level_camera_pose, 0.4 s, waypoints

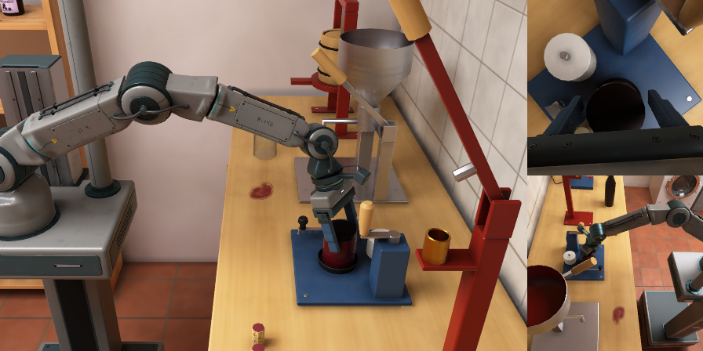R 182 685 927, 30 94 -19, -55 0 -84, 88. Camera 776, 0 50 87, 100 -1 0
R545671482530594481445500416088

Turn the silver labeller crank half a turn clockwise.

R542652475566571477463504407088
